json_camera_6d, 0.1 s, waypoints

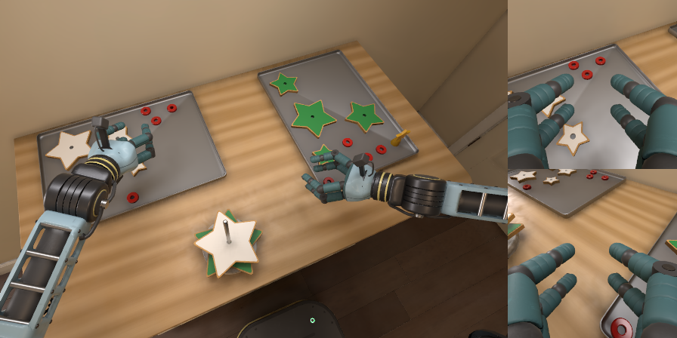R 138 10 654, -82 -17 54, 44 -79 42, 33, tips 19 -25 131, 19 24 131, -19 25 131, -19 -26 131. L -266 -75 627, 4 -55 84, 100 7 0, 36, tips 19 26 131, 19 -26 131, -19 -28 132, -19 29 131. Base. Camera 668, 4 -45 -89
{"right": {"position": [0.138, 0.010, 0.654], "rotation": [-0.356, -0.586, -0.728, 0.444, -0.791, 0.420], "gripper": 0.033, "thumb": [0.019, -0.025, 0.131], "index": [0.019, 0.024, 0.131], "middle": [-0.019, 0.025, 0.131], "ring": [-0.019, -0.026, 0.131]}, "left": {"position": [-0.266, -0.075, 0.627], "rotation": [0.064, -0.835, -0.546, 0.997, 0.074, 0.004], "gripper": 0.036, "thumb": [0.019, 0.026, 0.131], "index": [0.019, -0.026, 0.131], "middle": [-0.019, -0.028, 0.132], "ring": [-0.019, 0.029, 0.131]}, "base": [0.000, 0.000, 0.000]}

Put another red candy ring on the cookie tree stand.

{"right": {"position": [0.217, -0.055, 0.697], "rotation": [-0.290, -0.672, -0.681, 0.667, -0.652, 0.360], "gripper": 0.036, "thumb": [0.019, -0.025, 0.131], "index": [0.019, 0.026, 0.131], "middle": [-0.019, 0.026, 0.131], "ring": [-0.019, -0.026, 0.131]}, "left": {"position": [-0.266, -0.075, 0.627], "rotation": [0.066, -0.835, -0.546, 0.997, 0.075, 0.006], "gripper": 0.036, "thumb": [0.019, 0.026, 0.131], "index": [0.019, -0.026, 0.131], "middle": [-0.019, -0.027, 0.132], "ring": [-0.019, 0.029, 0.131]}, "base": [0.000, 0.000, 0.000]}
